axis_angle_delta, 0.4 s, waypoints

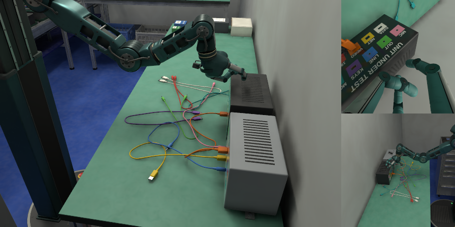R 724 52 1025, 68 40 -61, 51 33 79, 41, tips 0 30 107, 25 14 152, -25 14 153. Base. Camera 660 -893 1488, -15 82 -56, 98 18 -1

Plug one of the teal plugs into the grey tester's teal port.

position: -0.8 0.3 0.7; rotation: 0.11 -0.99 -0.07 3.4; gripper: 4.2; thumb: 0.0 0.0 -0.1; index: 0.0 0.0 0.0; middle: -0.1 0.0 -0.1
base: 0.0 0.0 0.0
